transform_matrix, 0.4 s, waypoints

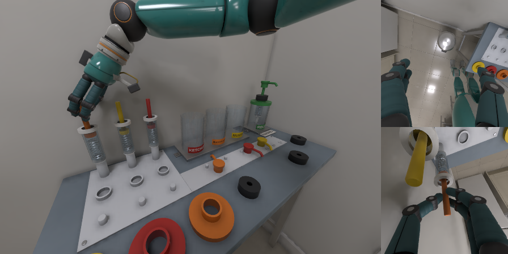R 571 -90 200, 25 53 -81, -86 50 6, 3, tips 0 -10 145, 12 11 147, -12 9 146. L 490 290 369, 0 0 -100, 0 -100 0, 126, tips 0 75 145, 12 -74 147, -12 -74 147. Base. Head -45 24. Camera 173 -65 294, 65 -64 -41, -70 -71 0
right matrix: -0.439 -0.862 0.253 0.571 -0.686 0.503 0.526 -0.090 -0.581 0.058 -0.812 0.200; gripper: 0.003; thumb: 0.000 -0.010 0.145; index: 0.012 0.011 0.147; middle: -0.012 0.009 0.146
left matrix: 1.000 0.000 0.000 0.490 0.000 -1.000 0.001 0.290 0.000 -0.001 -1.000 0.369; gripper: 0.126; thumb: 0.000 0.075 0.145; index: 0.012 -0.074 0.147; middle: -0.012 -0.074 0.147
base: 0.000 0.000 0.000
head: -0.779 0.418

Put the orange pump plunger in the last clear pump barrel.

right matrix: -0.435 -0.862 0.262 0.572 -0.685 0.505 0.525 -0.089 -0.584 0.049 -0.810 0.190; gripper: 0.001; thumb: 0.000 -0.005 0.143; index: 0.012 0.004 0.145; middle: -0.012 0.006 0.145
left matrix: 1.000 0.000 0.001 0.489 0.000 -1.000 0.002 0.289 0.001 -0.002 -1.000 0.370
head: -0.777 0.419
